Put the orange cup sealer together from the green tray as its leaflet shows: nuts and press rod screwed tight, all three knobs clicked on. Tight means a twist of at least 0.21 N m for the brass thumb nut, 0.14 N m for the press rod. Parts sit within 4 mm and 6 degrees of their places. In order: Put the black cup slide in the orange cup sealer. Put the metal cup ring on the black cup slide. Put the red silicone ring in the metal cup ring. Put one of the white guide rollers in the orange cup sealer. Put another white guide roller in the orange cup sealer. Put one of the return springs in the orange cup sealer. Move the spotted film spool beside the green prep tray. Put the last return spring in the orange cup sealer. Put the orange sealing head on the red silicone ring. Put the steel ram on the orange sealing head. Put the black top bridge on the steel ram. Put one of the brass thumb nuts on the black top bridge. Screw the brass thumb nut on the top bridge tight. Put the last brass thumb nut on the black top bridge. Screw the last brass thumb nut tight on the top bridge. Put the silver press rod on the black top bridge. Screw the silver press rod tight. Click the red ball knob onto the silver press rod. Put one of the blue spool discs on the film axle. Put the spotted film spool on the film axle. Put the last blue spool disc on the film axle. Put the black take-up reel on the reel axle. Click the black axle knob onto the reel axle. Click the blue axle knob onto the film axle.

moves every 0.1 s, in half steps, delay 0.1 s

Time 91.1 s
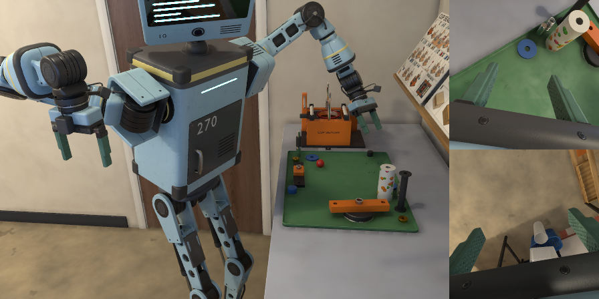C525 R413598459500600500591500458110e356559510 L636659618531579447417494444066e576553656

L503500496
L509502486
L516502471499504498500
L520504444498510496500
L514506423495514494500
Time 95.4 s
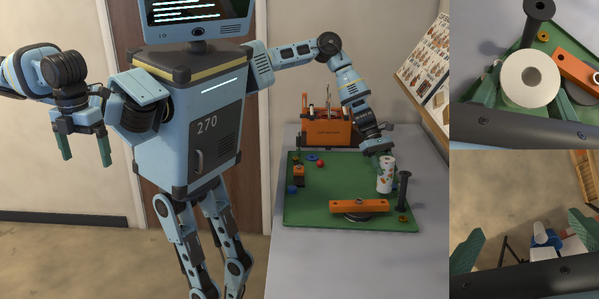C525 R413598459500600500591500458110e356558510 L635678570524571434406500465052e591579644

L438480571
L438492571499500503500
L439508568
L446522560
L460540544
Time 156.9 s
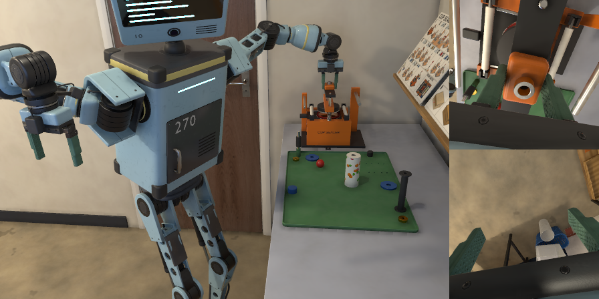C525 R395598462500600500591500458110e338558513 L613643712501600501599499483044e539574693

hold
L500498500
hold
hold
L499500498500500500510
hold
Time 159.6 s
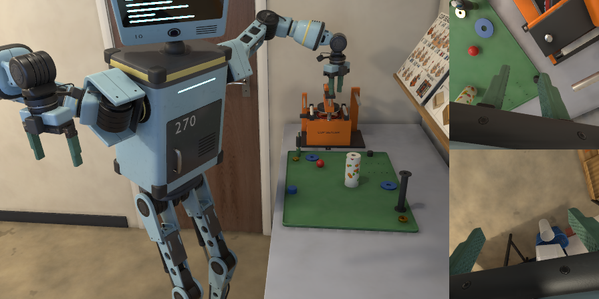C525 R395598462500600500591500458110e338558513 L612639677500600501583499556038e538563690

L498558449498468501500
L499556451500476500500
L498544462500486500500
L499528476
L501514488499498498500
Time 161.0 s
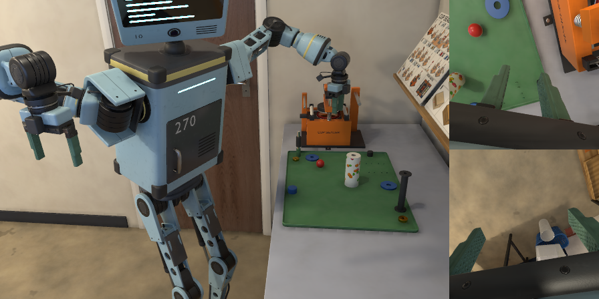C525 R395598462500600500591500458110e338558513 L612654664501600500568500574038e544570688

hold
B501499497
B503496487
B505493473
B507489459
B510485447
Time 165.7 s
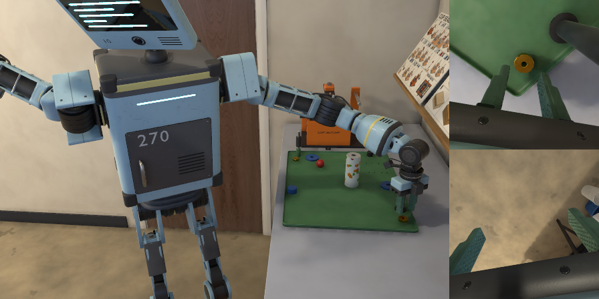C525 R335598484500600500556500417110e312558556 L638696534500600500594500535038e581621582

hold
L499512503
L497526504
L497536504
L498538501
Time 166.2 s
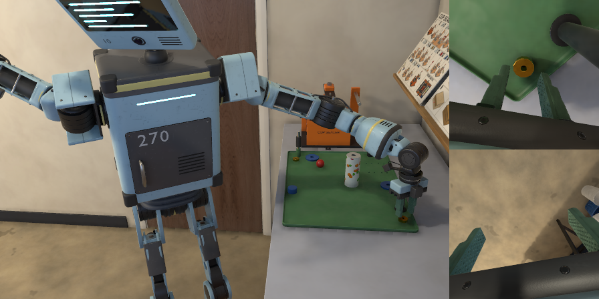C525 R335598484500600500556500417110e312558556 L638700534500600500594500535038e580623581

L499532498
L500522500
L500512500
hold
L500500500
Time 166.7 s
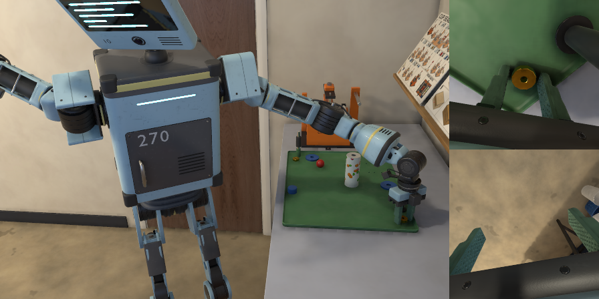C525 R335598484500600500556500417110e312558556 L638707534500600500594500535038e579627578

L500500500500498500479
L500500500
L500500500500500500500
hold
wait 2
L500484500
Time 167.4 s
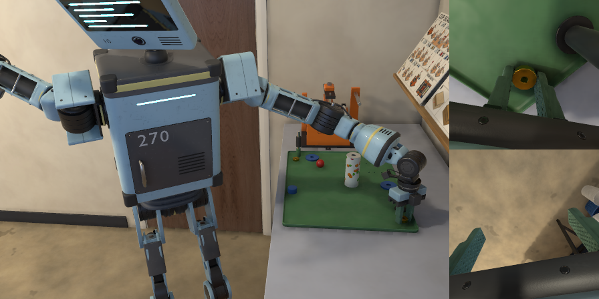C525 R335598484500600500556500417110e312558556 L638707534500600500594500535029e579627578

L497464499e511472521
L491436496
L485416492500498500500
L485400497500494500500
L484394508500490500500
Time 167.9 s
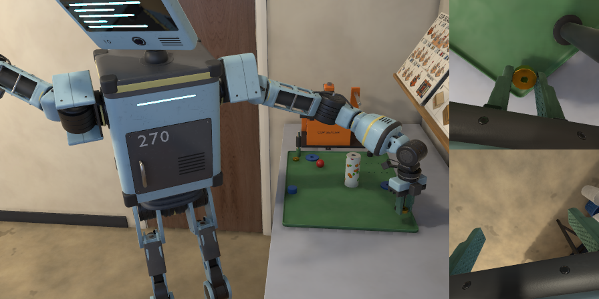C525 R335598484500600500556500417110e312558556 L636694533501600500593499536029e582618585

L488392524498486501500
L490394537499486503500
L492400545501486502500e495346521
L495404550501484502500e485358515
L498406560498484501500
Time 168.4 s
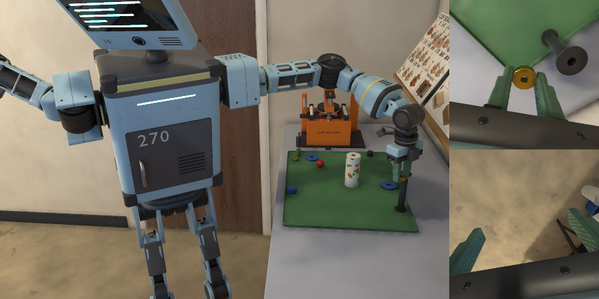C525 R335598484500600500556500417110e312558556 L633666540502600500589499546029e584586595

L498412569498484501500
L502410573500484500500
L502416576500484500500
L502420578500486500500
L503422580500486500500
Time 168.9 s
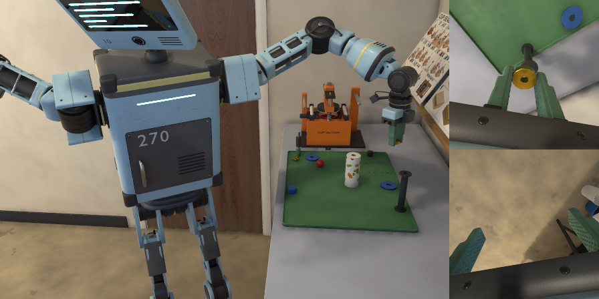C525 R335598484500600500556500417110e312558556 L632642558502600499581499559029e575559603

L503428575501486502500
L503436566501488502500
L504452550
L502468533
L501486515
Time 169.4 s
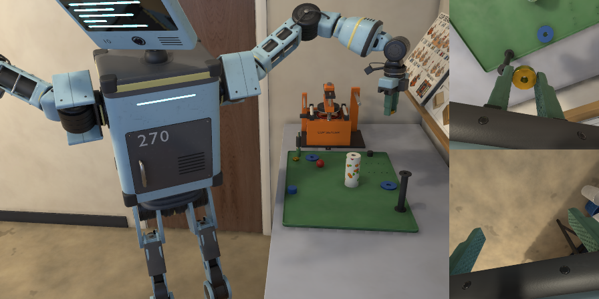C525 R335598484500600500556500417110e312558556 L633624577501600499574500567029e566551611

L500496504
L500500500
hold
hold
B498503506
B494507519
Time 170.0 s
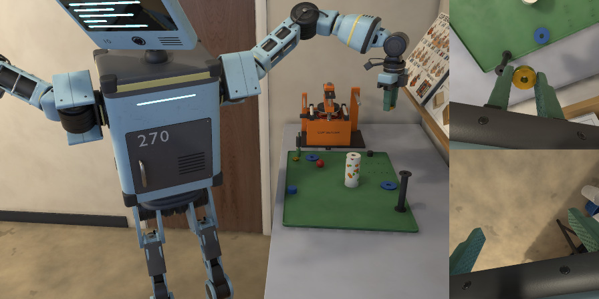C525 R335598483500600500556500417110e312558556 L633622579501600500574499567029e565550612

B490512533
B485517546
B482521557
B479524565
B477526570
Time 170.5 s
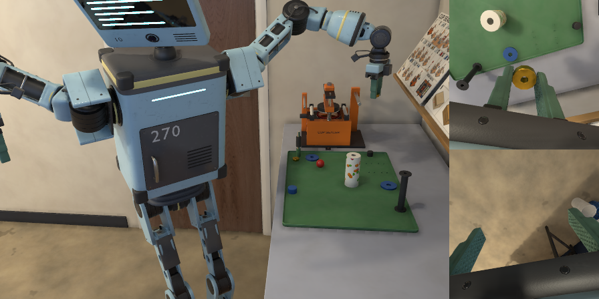C525 R354598477500600500569500428110e318558546 L632622620501600500563499578029e560550636

B476527572
B477526572
B478524569
B480522562
B483519553
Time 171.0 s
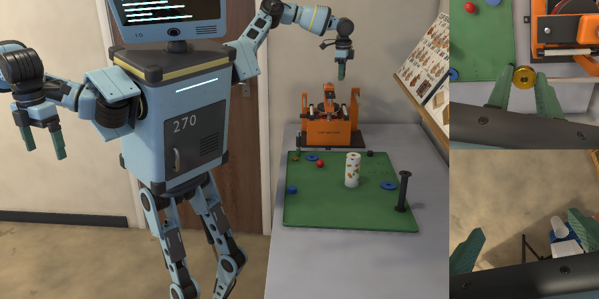C525 R386598473500600500586500449110e333558531 L616622685501600500540500592029e542550682

B487516542
B491511529
B495505514
hold
hold
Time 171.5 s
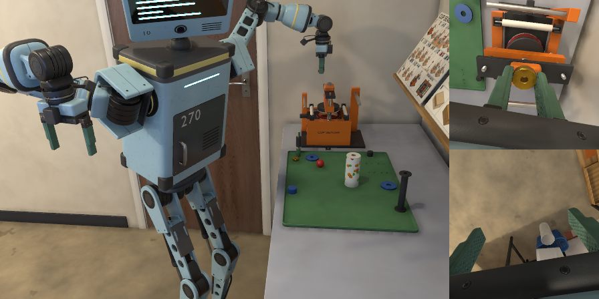C525 R399598475500600500591500459110e342558524 L604622712501600500529500596029e528550704

hold
hold
hold
hold
hold
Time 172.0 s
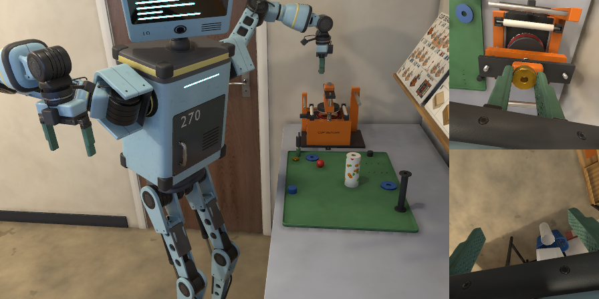C525 R399598474500600500591500459110e342558524 L604622711501600500529499596029e528550703

hold
hold
L501500502
L507502512
L515506524500498500500
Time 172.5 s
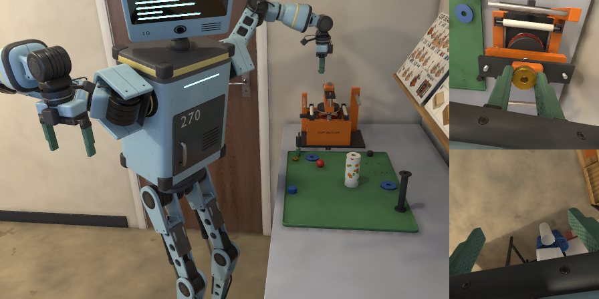C525 R399598474500600500591500459110e342558524 L604622712501600500529499596029e528550703

L530514543500494500500
L541518560502490499500
L545528569502488499500
L543536570502486499500
L531548551502488499500
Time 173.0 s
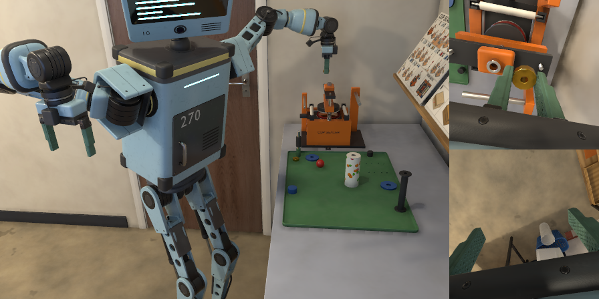C525 R399598474500600500591500459110e342558524 L613627726501600500521500598029e538560704

L519552531502494499500
L507542514
L502530504
hold
L500504500
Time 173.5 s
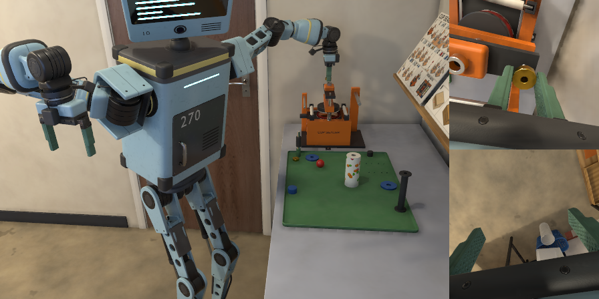C525 R399598474500600500591500459110e342558524 L617638732502600501517499599029e545572703

L500500500
hold
hold
L500500500498500501500
L502502499
L502506499
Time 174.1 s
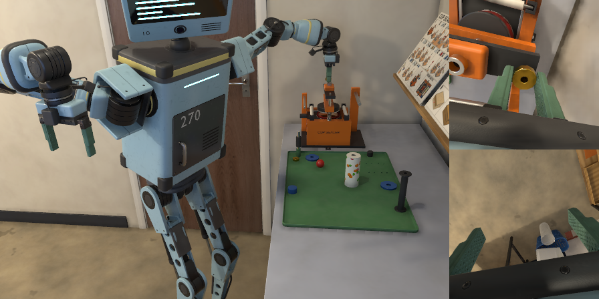C525 R399598474500600500591500459110e342558524 L617638732501600500517500599029e545573703

L500508500
L500510500
L500510500
L500510500
L500508500
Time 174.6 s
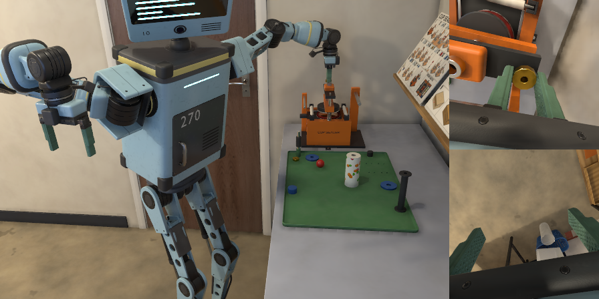C525 R399598474500600500591500459110e342558524 L617641732501600500517500599029e546574703

L500508500
L500508500
hold
hold
L500508500500544500500
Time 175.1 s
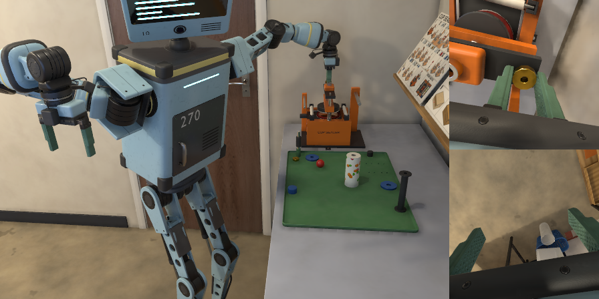C525 R399598474500600500591500459110e342558524 L617642732501600500517500599029e546575703

L500508500500588500500e500500500
L500508500500606500500
L500508500500608500500
L500508500500608500500
L500508500500608500500
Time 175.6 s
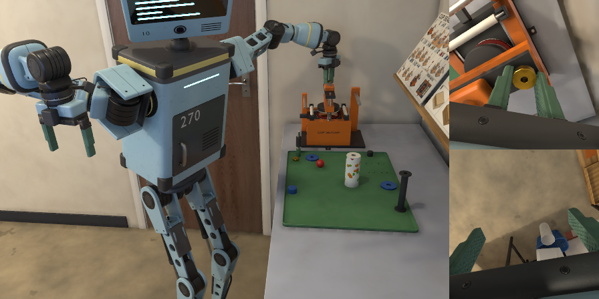C525 R399598474500600500591500459110e342558524 L617642732501600500584499555029e546575704

L500508500500608500500
L500508500500608500500
L500508500500608500500
L500508500500608500500
L500508500500606500500
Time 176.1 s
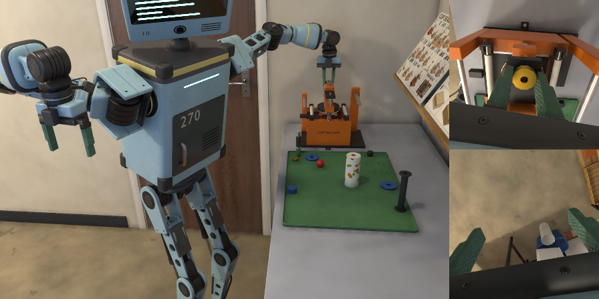C525 R399598474500600500591500459110e342558524 L617642732501600500591499459029e544577705

L502508499500600500500
L502508499500564500500
L502508499500524500500
hold
hold
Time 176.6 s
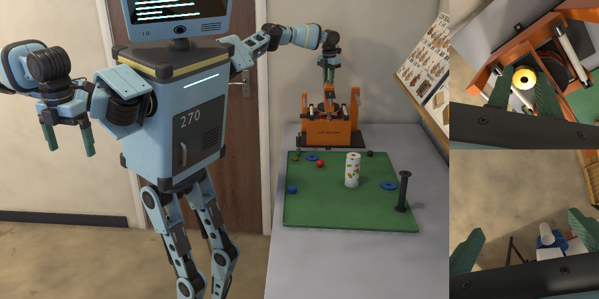C525 R399598474500600500591500459110e342558524 L616642732501600500554499416029e544578705

L503508501500500500510
L504508500500492500508
L503504501500452500500e504494495
L500498500500408500500
L498498501500386500500
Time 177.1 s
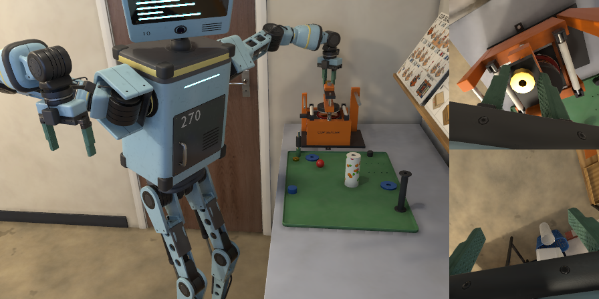C525 R399598474500600500591500459110e342558524 L617643732501600500573499432037e545578705

L500498500500382500500
L500500500500384500500
L500502500500384500500
L500502500500382500500
L500500500500382500500e506490495
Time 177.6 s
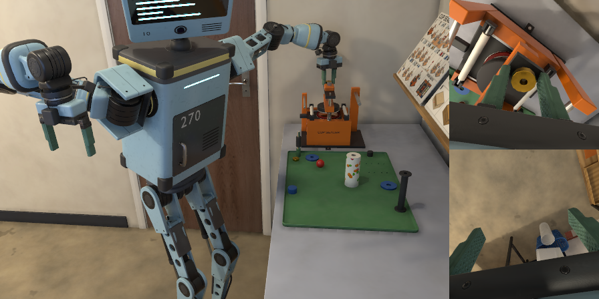C525 R399598474500600500591500459110e342558525 L617643732501600500594499535037e545577704

L498500501500384500500
L500500500500384500500
L500500500498382501500
L500500500500382500500
L500500500500384500500e505486493
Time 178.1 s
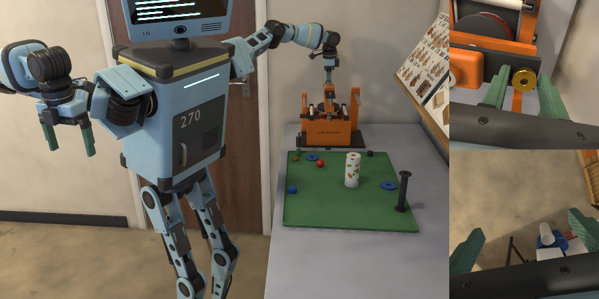C525 R399598474500600500591500459110e342558524 L617643732501600500511500599037e546575703

L498500501500384500500
L498500501500382500500
L500500500500382500500
L501498502500384500500
L500500500500384500500e508488489
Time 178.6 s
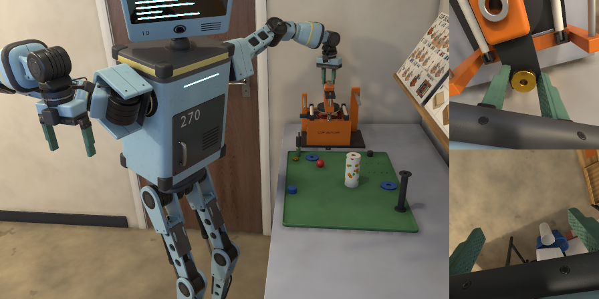C525 R399598474500600500591500459110e342558524 L617643732501600500410501545037e547572701

L500500500500382500500
L500500500500382500500
L500500500500384500500
L498500501500384500500e510488488
L500500500500382500500
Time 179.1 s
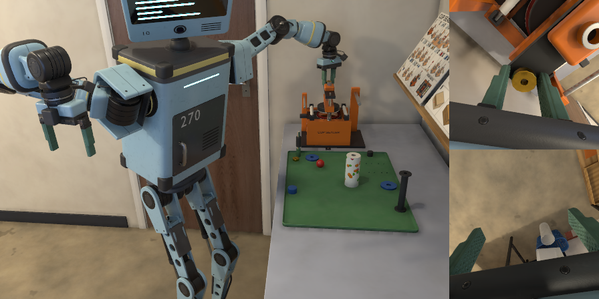C525 R399598474500600500591500459110e342558524 L617643732501600500414501449037e549570699

L500500500500382500500
L500500500500384500500
L499500503500392500500e510488484
L500500500500432500500
L500498500500476500481
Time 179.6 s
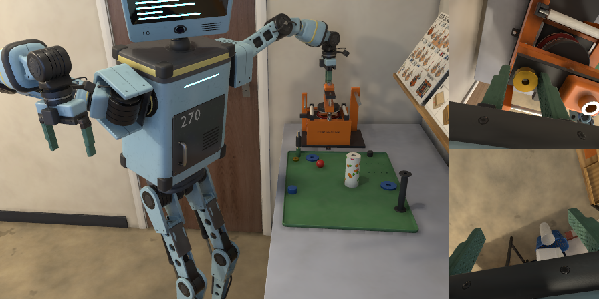C525 R399598474500600500591500459110e342558524 L617643732501600500500500400037e552567696

L500500500
hold
hold
L501500502502508499500
L501500502502548499500e487510518
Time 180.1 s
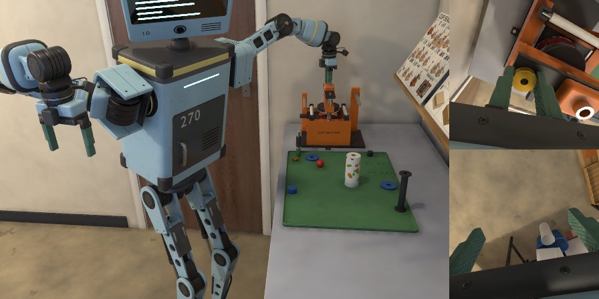C525 R399598474500600500591500459110e342558524 L617643731501600500503500400027e552567695

L501500502500588500500
L501500502500606500500
L501500502500610500500
L500500500500610500500
L500500500499610498500
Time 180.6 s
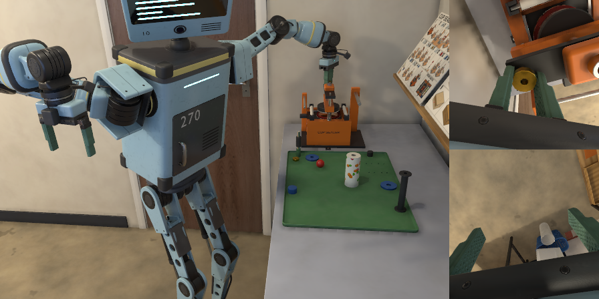C525 R399598474500600500591500459110e342558524 L617643732501600500421501439027e548571700

L502500499499610498500
L502500499500610500500
L502500499500610500500
L502500499499610498500
L500500500499610498500
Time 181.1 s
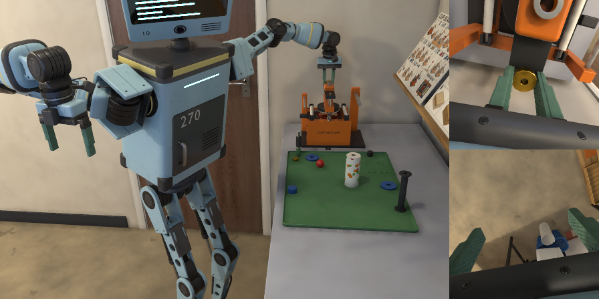C525 R399598474500600500591500459110e342558524 L617643732501600500407501537027e547574702

L500500500499610498500
L500500500500610500500e498502501
L502500499500608500500
L500500500499608498500
L500500500499610498500
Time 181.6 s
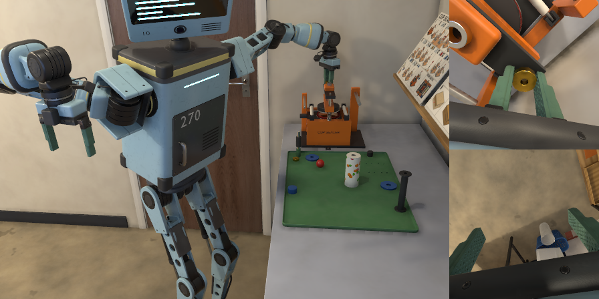C525 R399598474500600500591500459110e342558524 L617643732501600500474500597027e546575703

L500500500500610500500
L500500500500610500500
L500500500500610500500
L500500500500610500500
L500500500500610500500
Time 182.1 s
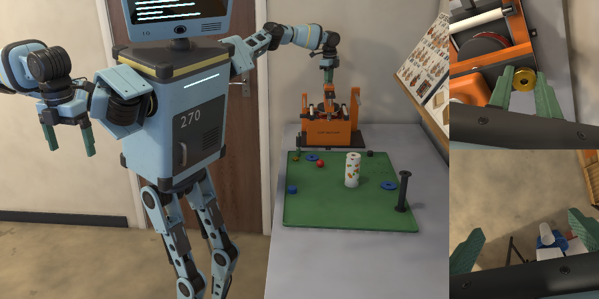C525 R399598474500600500591500459110e342558524 L617643732501600500570499571027e545577705

L500500500500610500500
L501500502500608500500
L503500501500608500500
L503500501500610500500
L503500501500610500500
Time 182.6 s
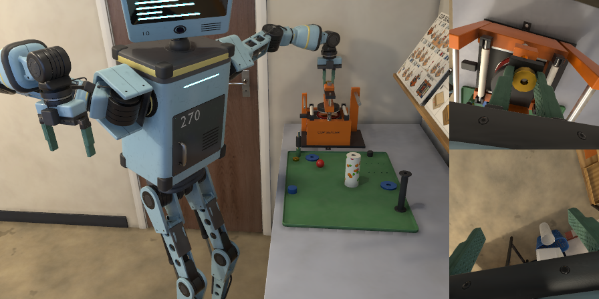C525 R399598474500600500591500459110e342558524 L617643732501600500597499476027e545579705

L503500501500610500500
L503500501500602500500
L503500501500564500500
hold
hold
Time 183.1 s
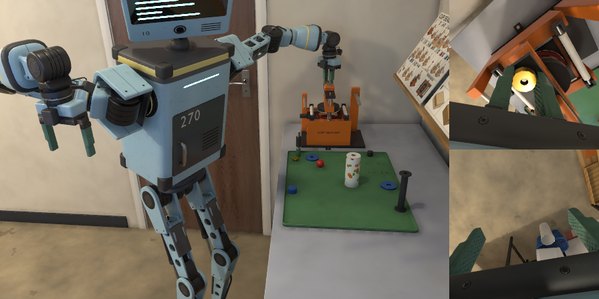C525 R399598474500600500591500459110e342558524 L616643732501600500550499413027e544580706

hold
L500500500500500500500
hold
hold
hold
L500500500
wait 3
L500500500500500500510
hold
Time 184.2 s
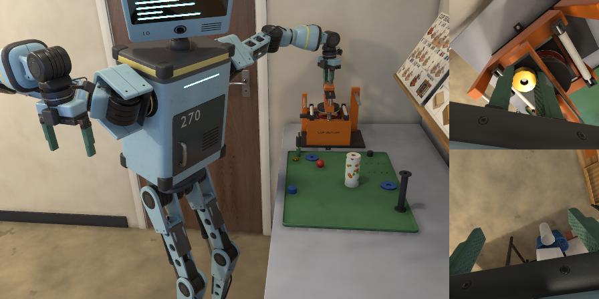C525 R399598474500600500591500459110e342558524 L616643732501600500550499413027e544580706

hold
hold
L500500500500490500500
L502500499500450500500
L504500500500412500500
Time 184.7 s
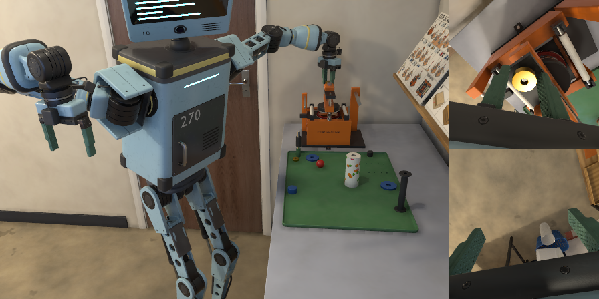C525 R399598474500600500591500459110e342558524 L616643732501600500556499417037e544580706

L502500499500392500500
L500500500500386500500
L500500500500384500500
L500500500500384500500
L500500500500382500500
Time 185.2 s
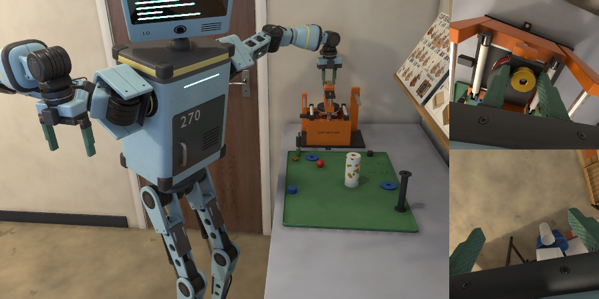C525 R399598474500600500591500459110e342558524 L617643732501600500599499517037e544579705

L500500500500382500500
L500500500500384500500
L498500501500384500500
L498500501500382500500
L500500500498382501500e506492495
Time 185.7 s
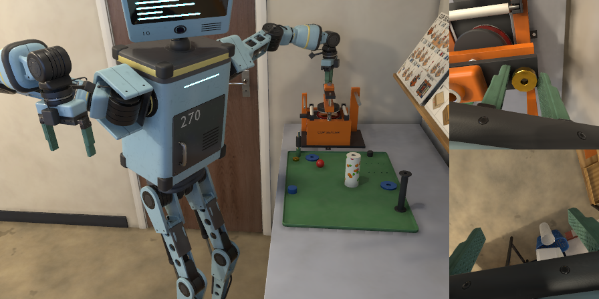C525 R399598474500600500591500459110e342558524 L617643732502600500539499592037e544578705

L500500500498384501500
L500500500500384500500
L500500500500382500500
L500500500500382500500
L500500500500384500500
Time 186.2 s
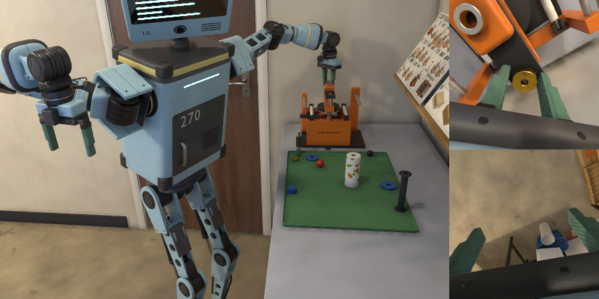C525 R399598474500600500591500459110e342558524 L617643732502600500435501576037e545576704

L500500500500384500500
L500500500498382501500e509490491
L500500500500382500500
L498500501500384500500
L500498500500384500500
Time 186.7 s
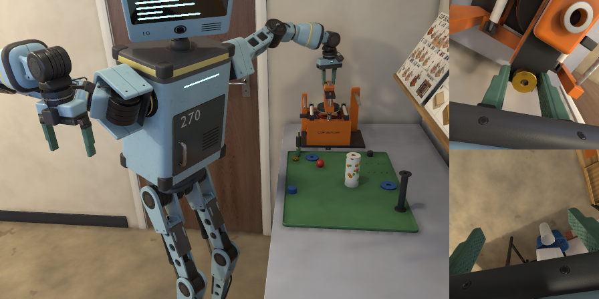C525 R399598474500600500591500459110e342558524 L617643732501600500403501476037e547574702

L501500502500382500500
L500500500500382500500
L498500501500384500500
L500500500500388500500e506488490
L500500500500426500500
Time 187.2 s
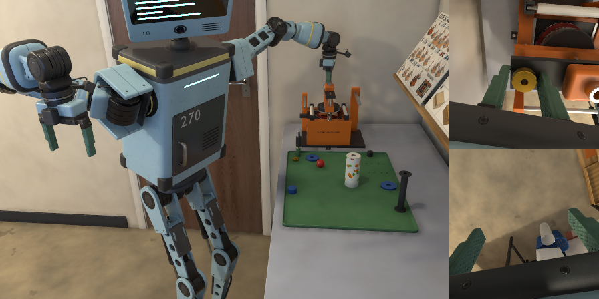C525 R399598474500600500591500459110e342558524 L617643732501600500478500402037e547572701

L500500500500474500480
L500500500
L500500500500500500500
hold
L500500500500506500500
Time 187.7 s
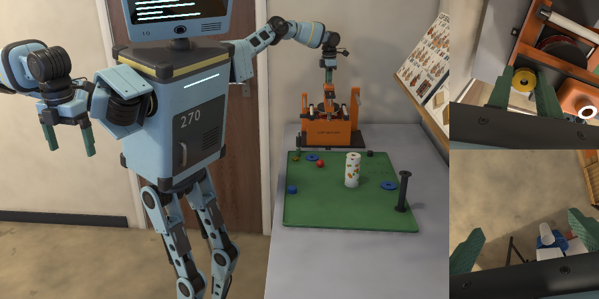C525 R399598474500600500591500459110e342558524 L617643732501600500500500400028e548571700

L500500500500546500500
L500500500500590500500
L500500500500612500500
L500500500500616500500
L500500500500618500500
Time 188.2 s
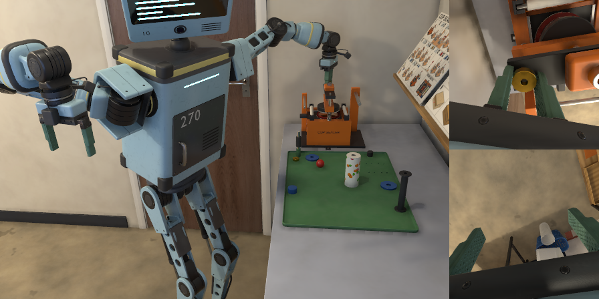C525 R399598474500600500591500459110e342558524 L617643732501600500438500422028e547573702

L500500500499618498500e496504505
L502500499499616498500
L502500499500616500500
L502500499500618500500
L500500500500618500500
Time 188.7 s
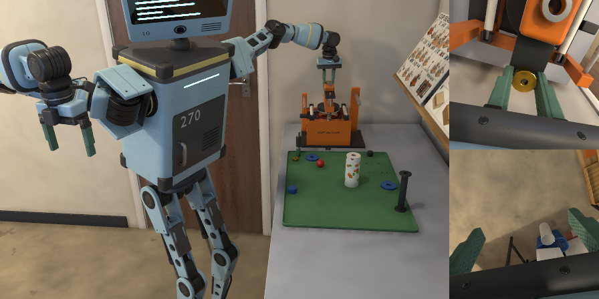C525 R399598474500600500591500459110e342558524 L617644732501600500402501521028e546575703

L500500500500616500500
L502500499500616500500
L502500499499618498500
L502500499499618498500
L502500499500618500500
